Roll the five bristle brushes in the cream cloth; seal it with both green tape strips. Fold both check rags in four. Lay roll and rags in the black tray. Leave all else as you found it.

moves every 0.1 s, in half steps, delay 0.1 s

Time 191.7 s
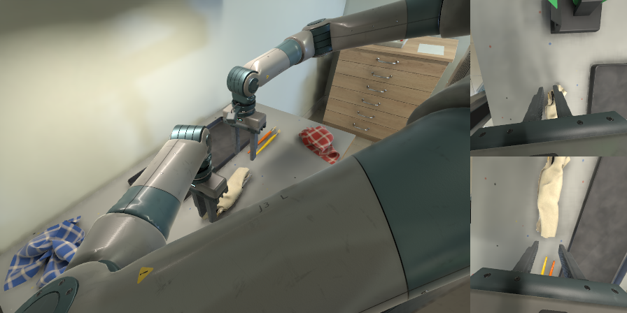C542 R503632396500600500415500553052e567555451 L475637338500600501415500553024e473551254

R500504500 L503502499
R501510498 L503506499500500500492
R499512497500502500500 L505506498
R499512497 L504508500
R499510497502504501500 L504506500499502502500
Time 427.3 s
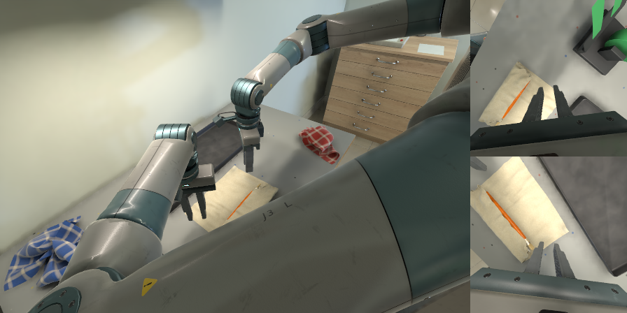C542 R503635386500600500486500599026e562551446 L466635339500600500401500487026e473553254

R444524543 L457524555e490518563
R463524525 L473524536
R485516509 L490516518
R497508503
hold
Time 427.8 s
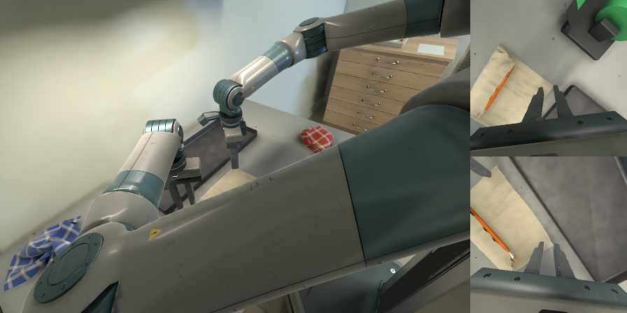C542 R493640393500600500486500599026e560552442 L458640348500600500401500487026e471555266

L502498501
R502498501
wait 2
R502504501 L502502501
R504512502 L502510501
R504524502 L502524501
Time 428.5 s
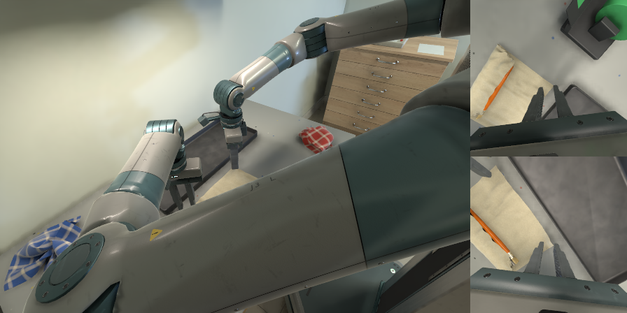C542 R493640393500600500486500599026e560552442 L458640349500600500401500487026e471556266

R506532502 L502534501
R504532502 L502532501
R504526502 L502524501
L502512501
hold
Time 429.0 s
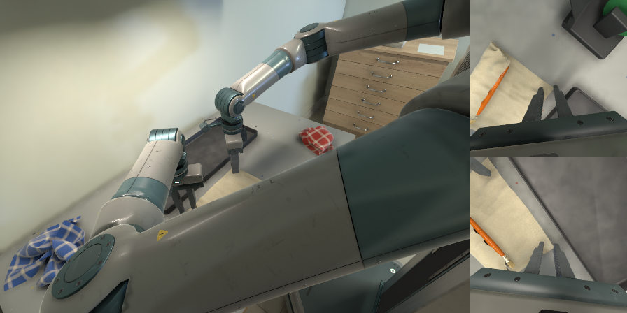C542 R493647394500600500486500599026e560556441 L458647349500600500401500487026e472559267

hold
R504498500
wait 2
R502502501 L503502499
R502506501 L503506499
R502508501 L503508499
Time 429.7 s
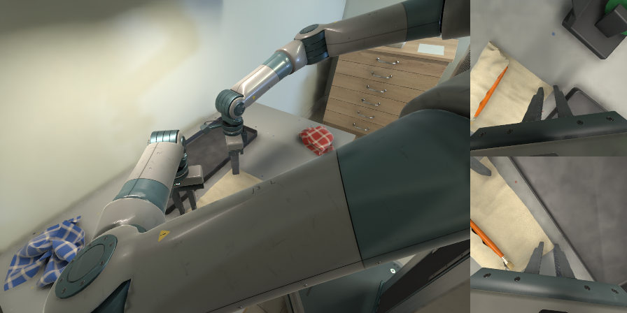C542 R493648394500600500486500599026e561557441 L458648349500600500401500487026e472559267

R503508499500502500494 L502508501500502500494
L504508502
R503508497500500500494 L506506501
R503506497500500500500 L506506501500500500490
R503506497500500500497 L508506501
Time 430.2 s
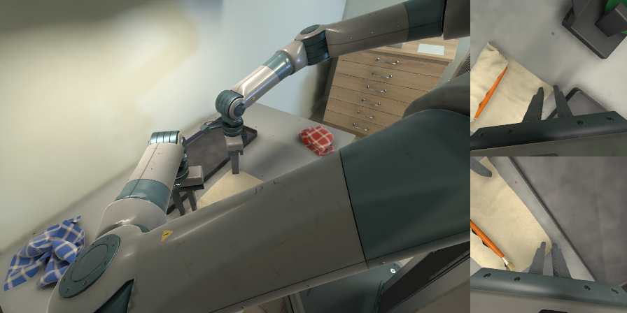C542 R493648393500600500487500599016e560557441 L458648349500600500401500487026e472559268

L508504501
R503504497500500500496 L508504501499500502490
R504504495 L506504501
R504504495500500500497 L506504501500500500497
R502504494 L509504499
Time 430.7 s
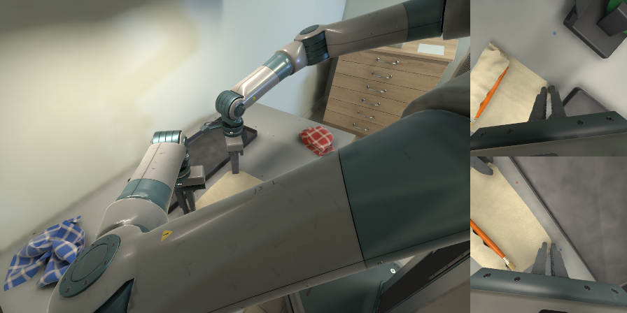C542 R494648392500600500487500599006e560557440 L459648349499600500401499487006e472560268

R504506495500500500497 L507504499500500500497
R504504495 L509504499
R504504495
R505504493 L509506499
L509506499
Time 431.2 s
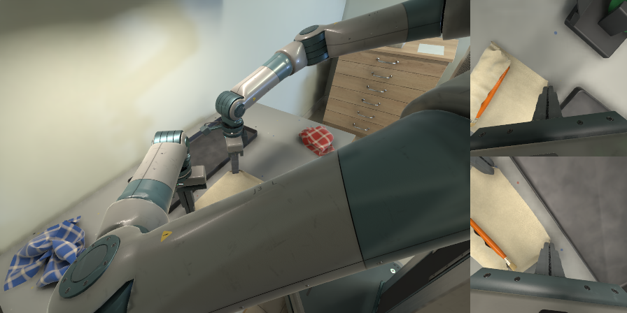C542 R494648392500600500487500599002e560557440 L459648349499600500401499488002e472560267

L509504499
hold
R503504497 L507506499
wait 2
R504498495500498500500 L507500499
R507492494500494500500 L508490497498504499500
R511476494500488500500 L512476492498510499500
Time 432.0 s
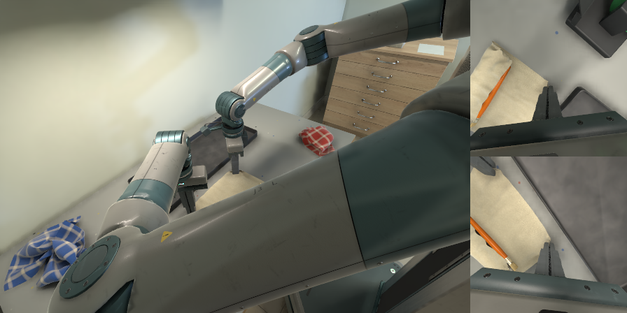C542 R494648391500600500487500599002e560557440 L460648349499600500401499488002e472560267

R515460491500484500500 L516458489499516497500
R520450489500478500500 L520448485501520498500
R524450484498474499500 L522444483500524500500
R528452481498470499500 L528450480500528500500
R531454479498468499500 L532454477498532499500
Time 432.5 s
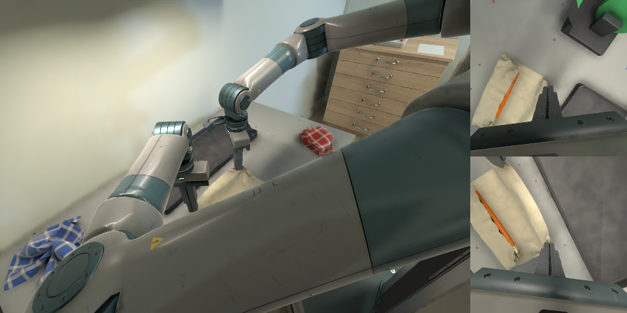C542 R497640389500600500472500596002e560553443 L464639346500600500400500501002e472556264

R534460476501466498500 L535458474499534497500
R538464473501464498500 L539462471498538499500
R541468470501460498500 L542468468500540500500
R544474469500458500500 L545474467500542500500
R544480469500458500500 L543480466500542500500
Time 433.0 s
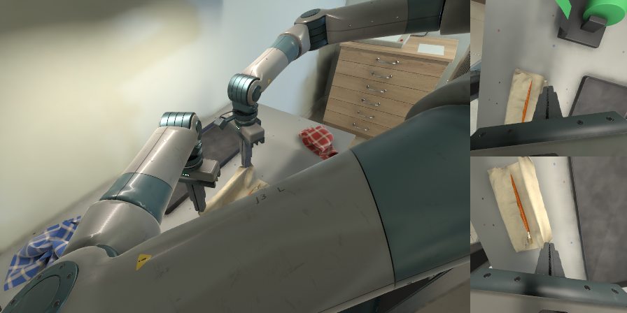C542 R504632383500600500447500585002e560547445 L471631341500600500404500528002e472551258

R544486469498458499500 L545486467500542500500
R544494469498456499500 L543492466498542499500
R544498469500456500500 L545498467498544499500
R541502470500456500500 L542502468498544499500
R541504470501456498500 L542506468501544498500
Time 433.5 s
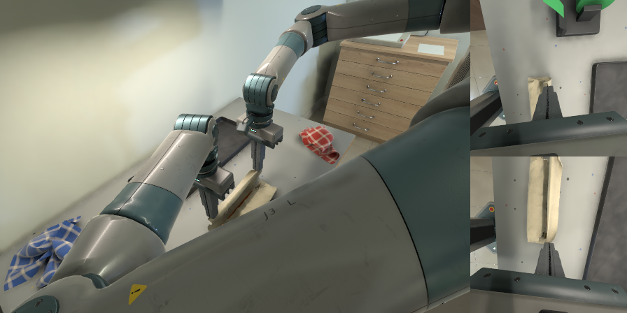C542 R514630376499600500423500564002e560545446 L481629334500600500418500558002e473548251

R539508471501456498500 L542508468501542498500
R539512471500456500500 L539512469500542500500e505490478
R538516473500458500500 L538514473500544500500e504494485
R537518475500458500500 L536516472500544500500
R534522477500458500500 L535522474500544500500
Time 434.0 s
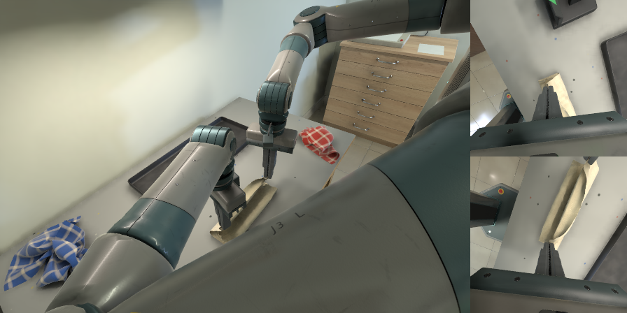C542 R521632370500600500406500535002e559545444 L489632327500600500441500581002e475547246

R531524479500456500500 L534526476500542500500
R529530478500456500500 L532532477500544500500
R529536478500458500500 L531536479498542499500
R528540481500460500500 L528540481500540500500
R524540484500464500500 L525542482500536500500
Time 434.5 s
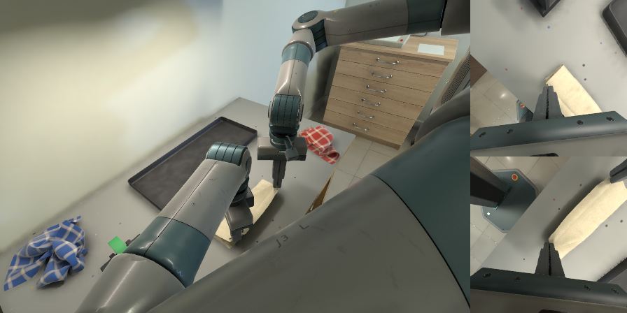C542 R528639365500600500400500503002e558548442 L496639322501600500470501596002e477549243

R518534488498474499500 L518534488500526500500
R512524492500482500500 L513526490500518500500
R508514497
R505504498500496500500 L504504500
hold
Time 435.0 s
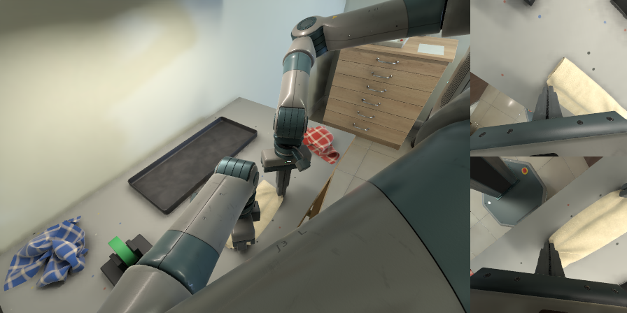C542 R531645363500600500401500487002e558551440 L498645320501600500486500599002e478551242

hold
hold
R510500502500500500515 L504500491499500502512
R519502502500500500521 L505502483499500502520
R529502504 L506502472
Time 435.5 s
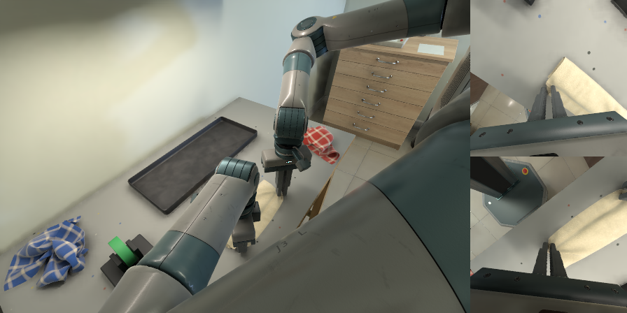C542 R531645363500600500401500487021e558552440 L499645319501600500486500599022e478552242

R533502503500500500503 L507502468500500500504
R533500503 L506500470
R532500503 L507500475
R521500502 L503498482
hold
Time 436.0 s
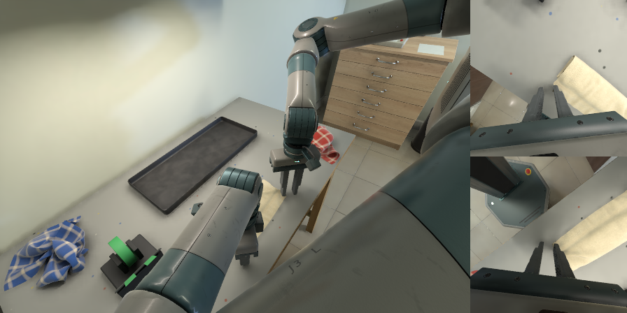C542 R537646364500600500401500487026e560553442 L500646313500600500486500599026e480550236

hold
hold
R504492502500504500500 L503492499500496500500
R505484504500510500503 L501484498500490500503
R506474507499520502500 L496474498500480500500
R504468511499530502500e505484513 L492468499500472500500
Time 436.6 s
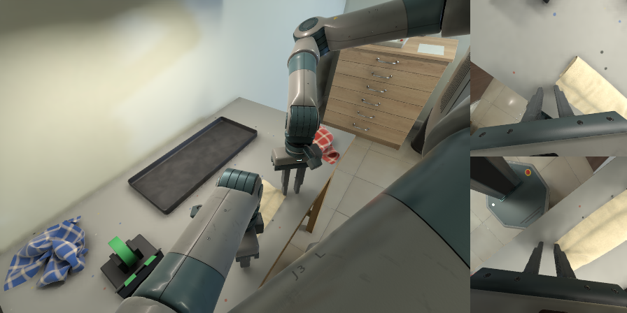C542 R538644365501600500400501490029e560553443 L499644312501600500483500599029e481549235

R501466513500536500500e506484516 L487466501500464500500
R497470516500538500503 L483468504499462502500
R496476515500540500500 L482474505499460502500
R494480515502540501500 L482478507500460500504
R493482517502540501500 L481482509500460500500
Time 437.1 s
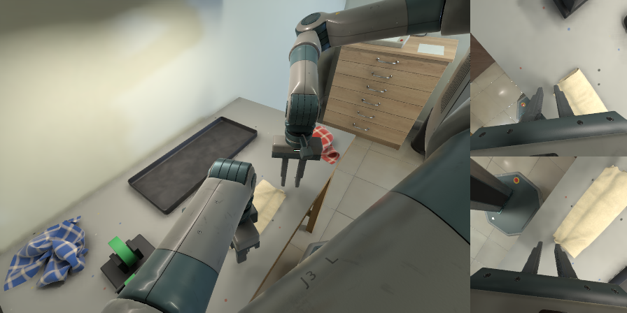C542 R537638368500600499402500517032e562550446 L496638313500600500457500590031e481546233

R491484516500540500503 L481484509500460500500
R490486518500540500500 L480486511499462502500
R489488515500540500500 L480488511499462502500
R489490515500538500500 L479490513500462500500
R489492515500536500500 L482490512500464500506
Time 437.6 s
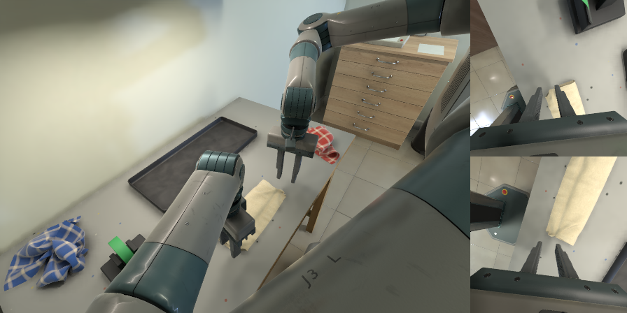C542 R535635371500600500411500546035e564551449 L491635315500600500433500574033e481545234

R493494512500528500500 L485492509500470500500
R494494508500520500500 L491494507500480500500
L496496505500488500497
hold
L502498501
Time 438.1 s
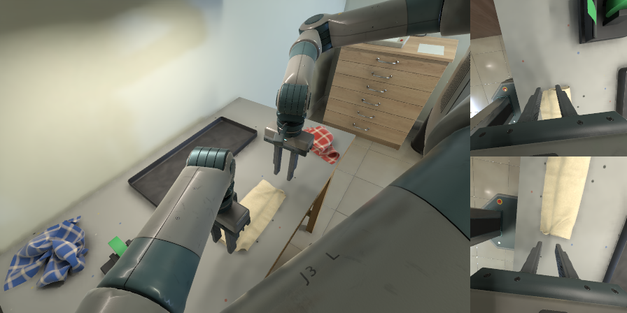C542 R533634373500600500420501561035e566552450 L488634316501600500420501560036e480546235

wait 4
R499504497 L505504504499500502503
R494510493500500500495 L509510508499500502494
R488522486 L515522515e491514520
R484532482499502502496 L518532519500502500497
R482542481 L517540521
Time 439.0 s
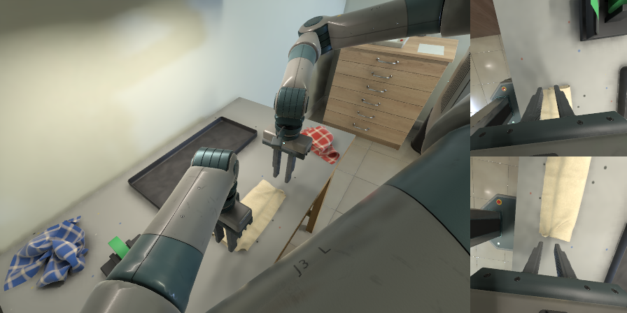C542 R531637371501600500420501560027e565553448 L489637318500600499420500560027e480547237

R485544485 L515544520
R490538489 L512538514
R496526494 L508526508
R499514497 L504512502
R502506501 L503504499
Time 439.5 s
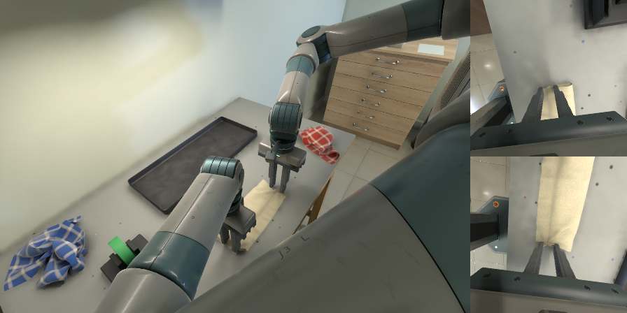C542 R528645369500600500421500561027e564559444 L491645321500600499421501561027e479552241

hold
hold
hold
R502500501 L502500501
R502502501 L502504501
R502506501 L502506501
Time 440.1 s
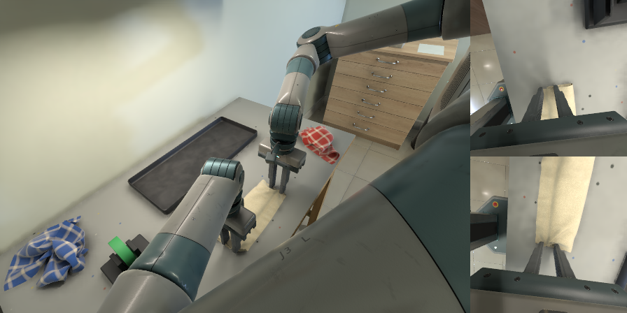C542 R528646369500600500421500561027e564559444 L491646321500600500421500561027e479553241

R503506499 L504506502502500501500
R503504499
R503500499502498501500
L503498499
hold
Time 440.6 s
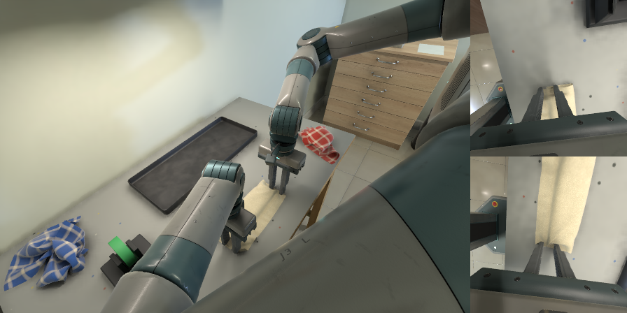C542 R528647369500600500421500561027e564560443 L491647321500600500421500561027e479553241

R502498501500500500500
R502500501
R502502501 L502500501
L502502501
hold
R503502499500500500494 L503500499500500500494
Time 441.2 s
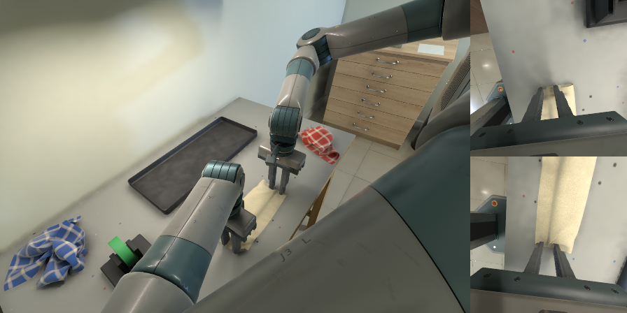C542 R528647369500600500420500561027e564560443 L491647321500600500421500561027e479553241

hold
R502500501500500500490 L503500499
hold
R504500502500500500510
L502500501
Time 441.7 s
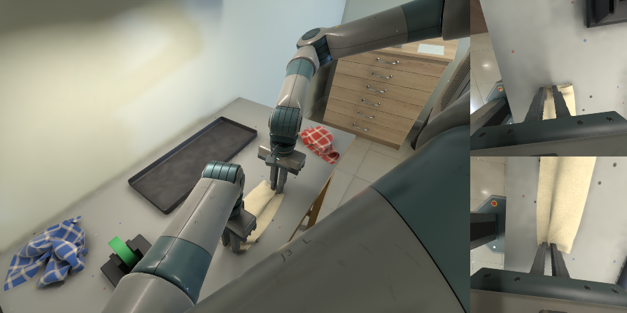C542 R528647369500600500421499561013e564560443 L491647321500600501421500561021e479553241

L502500501498500499505
hold
R502502501
L502500501499498502496
hold
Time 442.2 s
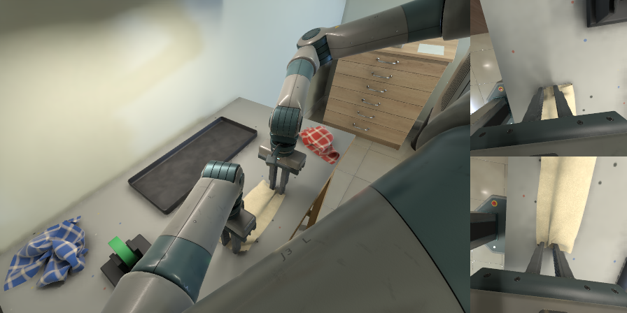C542 R528647369500600500421499561023e564560443 L491648321500600500421500561026e479554241

hold
L502500501500500500500
hold
R502500501
hold
L503500499500500500504
hold
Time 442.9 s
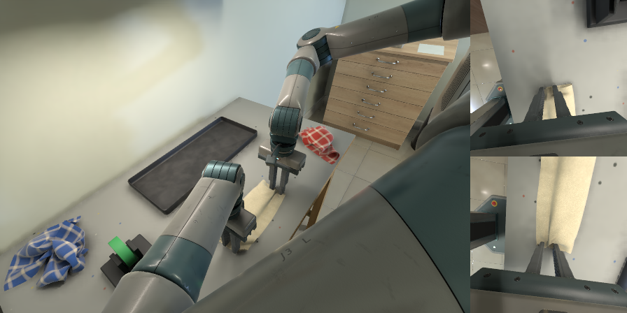C542 R528647369500600500421499561023e564560443 L491648321500600500420500561022e479554242

R502502501 L502500501500500500496
hold
hold
R502500501
hold
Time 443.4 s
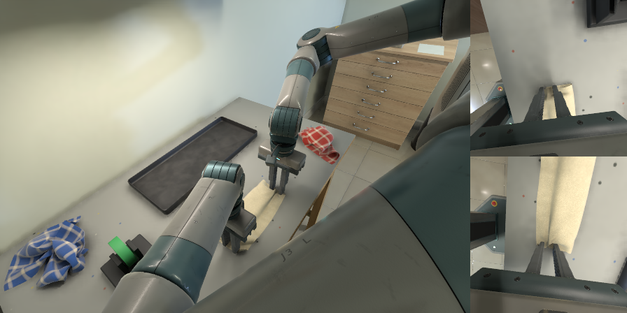C542 R528648369500600500421499561023e564560443 L491648321500600500420500560022e479554241

L503502499
R502502501
L503500499500500500504
hold
L500500500500500500496
hold
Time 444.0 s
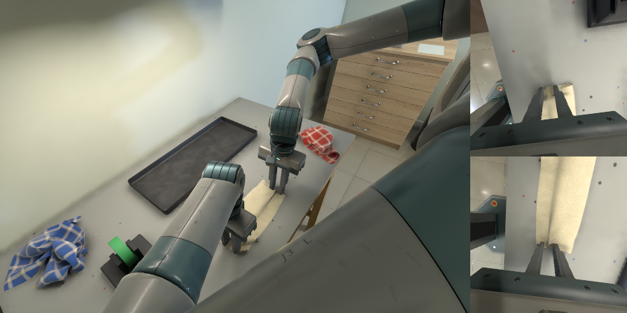C542 R528648369500600500421499561023e564560443 L491648321500600501420500560026e479554241

hold
L503502499
hold
L503500499
L502500501497500501504
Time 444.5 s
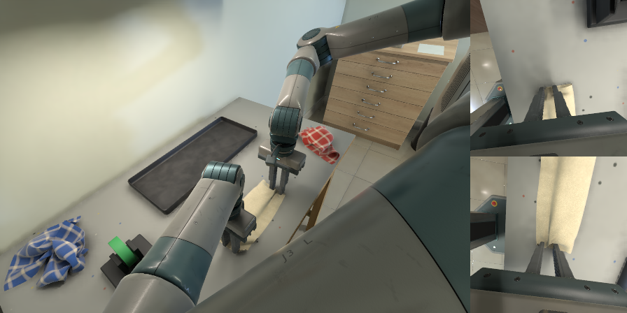C542 R528648369499600500421499561023e564560443 L491648321500600501420500561022e479554241

hold
L502502501
L502502501500500500496
R502500501 L502500501
hold
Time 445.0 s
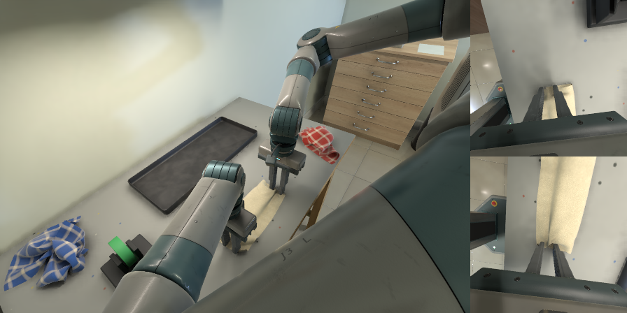C542 R528648369499600500421499561023e564560443 L491648321500600500420500561022e479554242

R502502501
hold
L503502499
hold
L503500499500500500504
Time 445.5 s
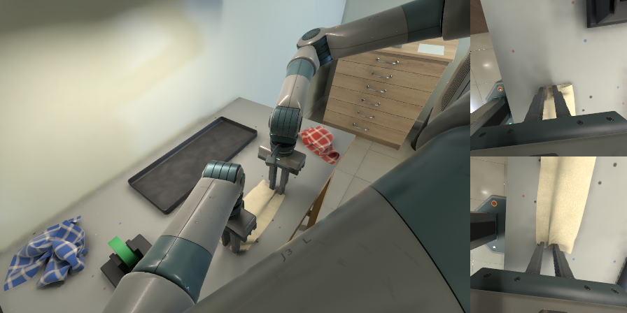C542 R528648369499600500421499561023e564560443 L491648321500600500420500561022e479554241

hold
R502500501
L500502500500500500496
R502502501
hold
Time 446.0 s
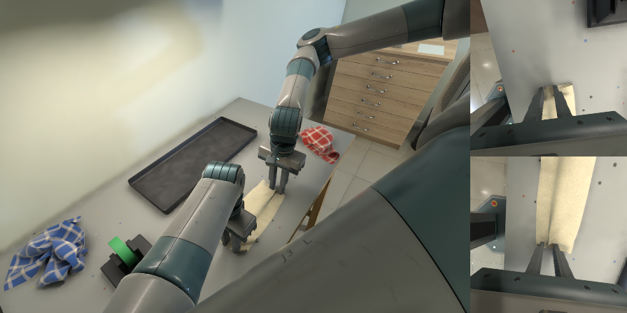C542 R528647369500600500421499561023e564560443 L491648321500600501420500561022e479554241

L503500499
R502500501500500500494 L503500499498500499496
hold
R504502502 L502502501
R504502500
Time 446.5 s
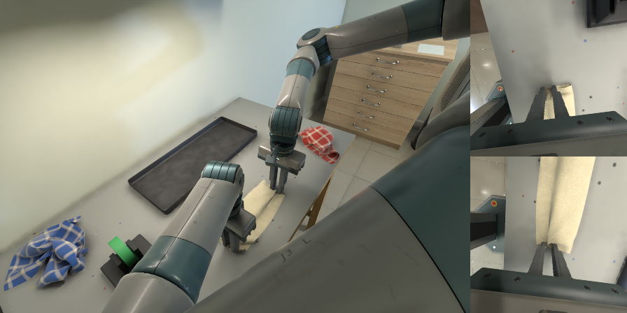C542 R528648369499600500421499561017e564560443 L491648321500600500420500561018e479554241

R504502500500500500497 L502500501499500502497
hold
R502502501501500498495 L503502499500500500495
hold
R502500501500500500497 L502502501500500500497
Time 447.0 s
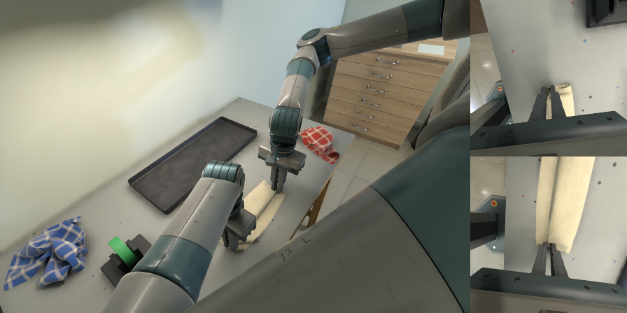C542 R528648369500600500421499561010e564560443 L491648321500600500420500561010e479554241

L502500501
L501500503500500500497
R499502502500500500497
hold
hold
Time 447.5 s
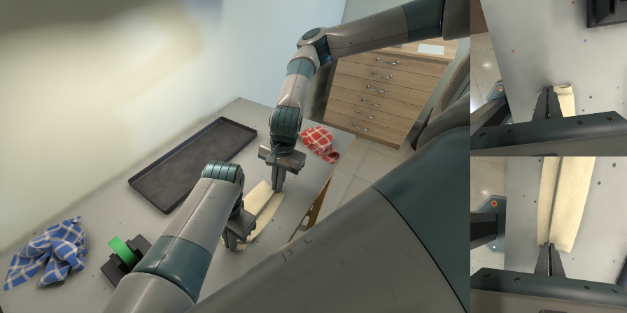C542 R528647369499600500421499561003e564560443 L491648321500600500420500561003e479554241

L499502502
R502502501 L499502502500500500490
L499500502
hold
R502502501
hold
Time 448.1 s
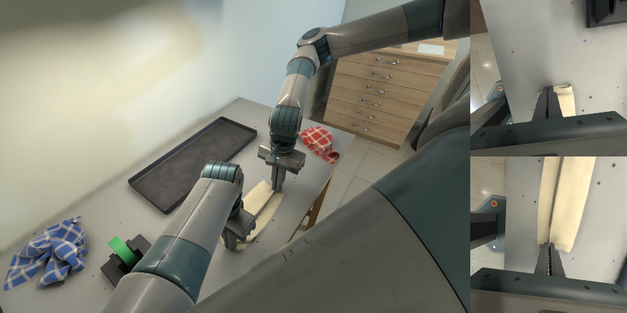C542 R528647369499600500421499561003e564560443 L491648321500600500421500561003e479554241

R502500501
hold
hold
hold
hold
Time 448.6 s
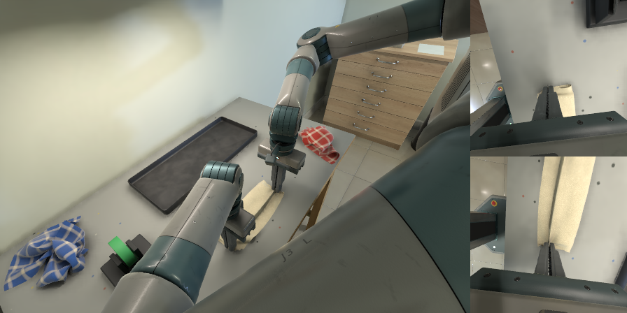C542 R528647369499600500421499561003e564560443 L491648321500600500421500561003e479554241

hold
R502498501 L502496501
R502494501 L502492501
R501486503 L499484502
R501478503 L498476504
R498472504 L498470506
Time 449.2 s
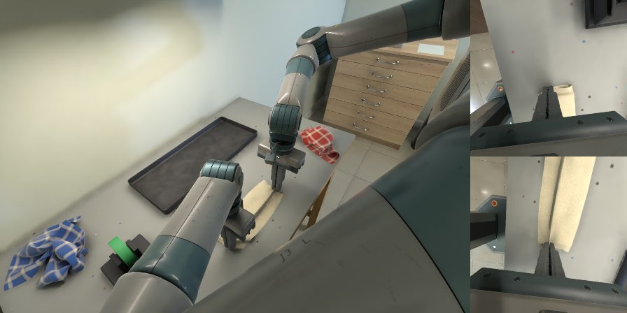C542 R528646369500600500421499561003e564559444 L491646321500600500420500561003e479553241

R498470506 L495468507
R494470508 L494468508
R492470509 L492470508
R492472509 L492470509
R492474508 L490472509
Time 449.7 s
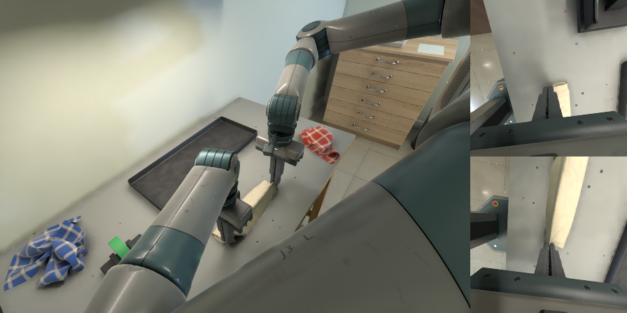C542 R526639370499600500421499561003e563555445 L489640323500600501420500561003e478551241

R495480507 L492478508
R496486505 L496484505
R498492504
hold
hold
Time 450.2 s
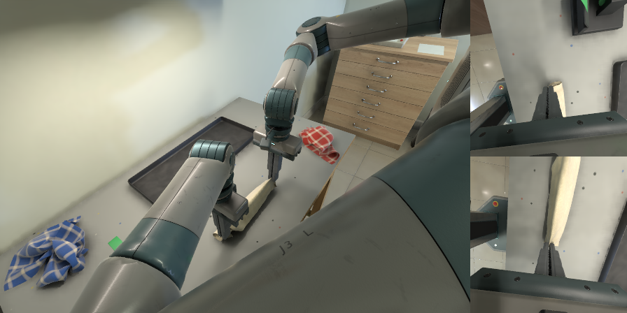C542 R525636372500600500421499561002e563553446 L487636324500600500420500561003e477549242

L502498501
hold
hold
hold
hold
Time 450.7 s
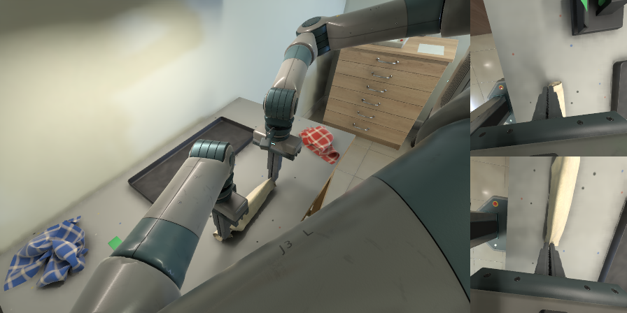C542 R525636372500600500421499561002e563553446 L487636324500600500420500561003e477549242

hold
hold
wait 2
R501496503 L499496502
R498494506 L496494505
R489490510 L492490509
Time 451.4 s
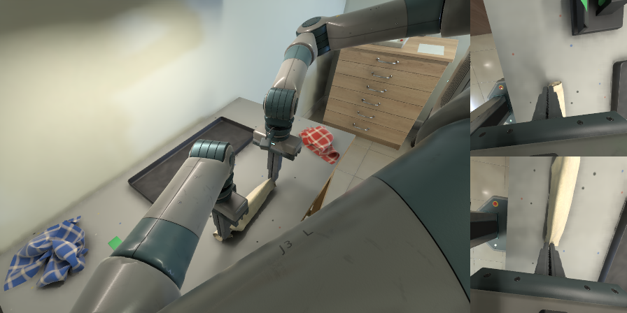C542 R525636372500600500421499561002e563553446 L487636324500600500420500561003e477549242

R485490515 L486488513
R479488517 L481486518
R479490519 L478488521
R478492521 L478490521
R477496523 L476494520
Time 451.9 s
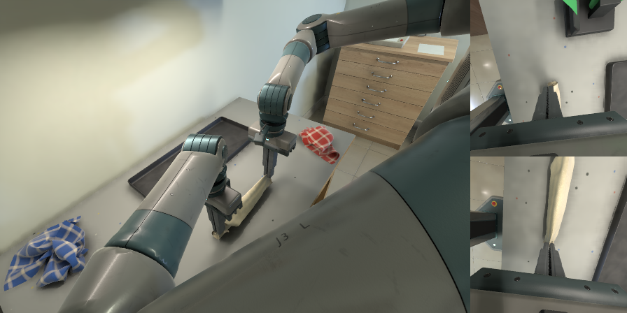C542 R521634375500600500421500561003e563551447 L483635327500600500420500561003e476549244

R475498522500500500500 L476498520499500502500
R476502520 L476502520
R478506521 L478504521
R479508519 L478508521
R479512517 L479512519
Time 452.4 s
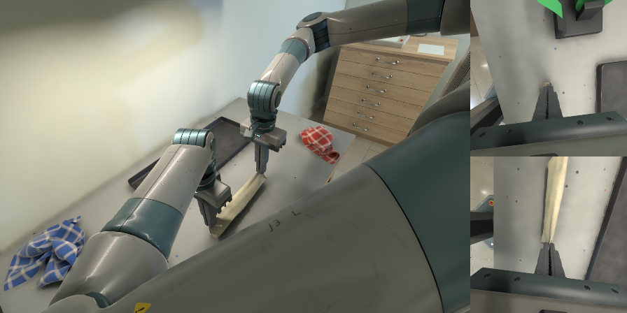C542 R515635379500600500421500561003e563550447 L478635331500600500420500561003e474549248

R479514517 L479516517
R482518516 L482518516
R485520515 L483520514
R488524512 L486522512
R491524511 L489524510
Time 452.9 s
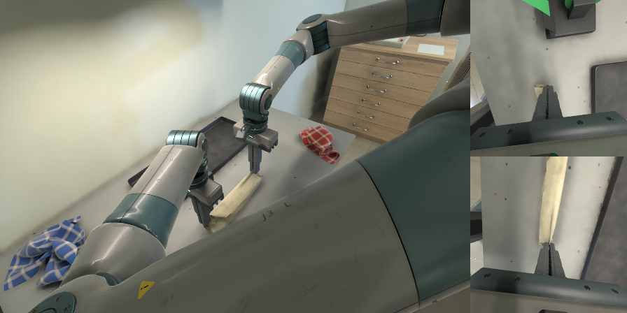C542 R510638383500600500421500561003e563551447 L473638335500600500420500561003e474552252

R495520507 L494520508
R496514505 L496514505
hold
hold
hold
